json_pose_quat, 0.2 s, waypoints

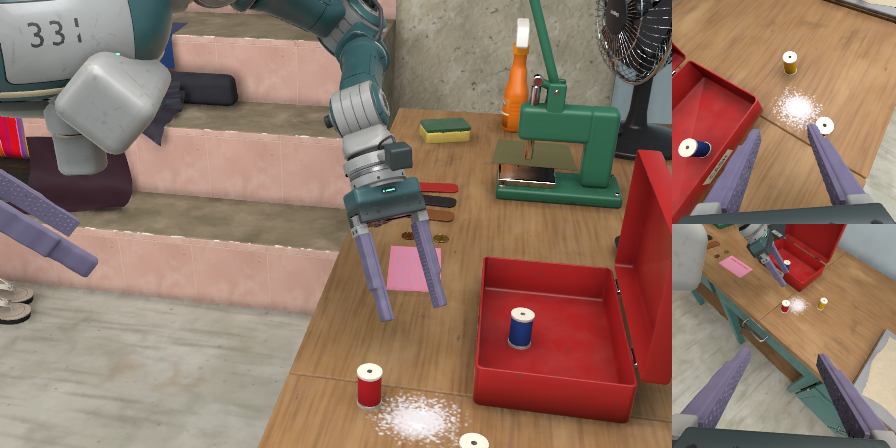R 279 -63 267, 13 68 -72, 99 -12 7, 80. L 317 278 100, 59 -9 -80, -16 -99 0, 56. Camera 868 -181 566, -75 49 -46, 55 84 -1
{"right": {"position": [0.279, -0.063, 0.267], "rotation": [0.225, -0.685, -0.625, -0.299], "gripper": 0.080}, "left": {"position": [0.317, 0.278, 0.100], "rotation": [0.023, 0.946, -0.076, 0.316], "gripper": 0.056}}

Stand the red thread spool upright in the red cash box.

{"left": {"position": [0.313, 0.240, 0.086], "rotation": [0.046, 0.937, -0.137, 0.317]}}
